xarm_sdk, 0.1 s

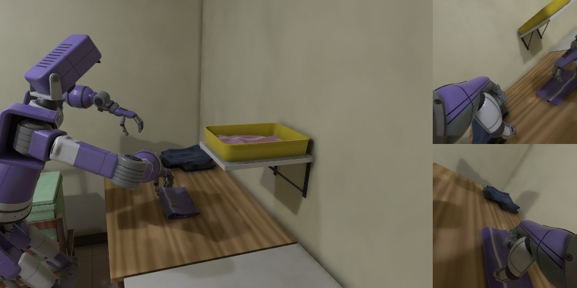R 511 46 88, 9 10 -99, 64 76 14, 52, tips 15 13 125, 21 80 125, 4 81 126, -13 81 122. L 424 355 281, 25 -7 -97, -93 25 -26, 52, tips 15 -13 125, 21 -80 125, 4 -81 125, -13 -80 122. Base. Camera 255 -1274 731, 34 89 -30, 94 -35 4
right.set_servo_cartesian([510.7, 46.2, 88.3, 172.2, 0.4, 140.0])
right.set_gripper_position(462)
right.move_thumb(15.0, 13.3, 124.8)
right.move_index(21.1, 80.2, 125.4)
right.move_middle(4.2, 80.8, 125.7)
right.move_ring(-12.8, 80.8, 121.8)
left.set_servo_cartesian([423.6, 355.3, 280.5, -164.8, -0.2, -104.8])
left.set_gripper_position(457)
left.move_thumb(15.0, -13.5, 124.5)
left.move_index(21.4, -79.8, 125.2)
left.move_middle(3.9, -80.5, 125.1)
left.move_ring(-12.9, -80.2, 121.8)
base.move(0.0, 0.0, 0.0)

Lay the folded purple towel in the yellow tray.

right.set_servo_cartesian([511.1, 45.2, 88.2, 172.1, 0.3, 140.0])
right.set_gripper_position(459)
right.move_thumb(15.1, 13.2, 124.8)
right.move_index(21.1, 79.8, 125.4)
right.move_middle(4.2, 80.9, 125.6)
right.move_ring(-12.7, 81.3, 121.8)
left.set_servo_cartesian([424.0, 354.3, 280.7, -164.9, -0.1, -104.8])
left.set_gripper_position(459)
left.move_thumb(15.1, -13.3, 124.5)
left.move_index(21.3, -79.9, 125.2)
left.move_middle(4.0, -80.6, 125.1)
left.move_ring(-12.8, -80.4, 121.8)
base.move(15.6, -28.0, 0.0)
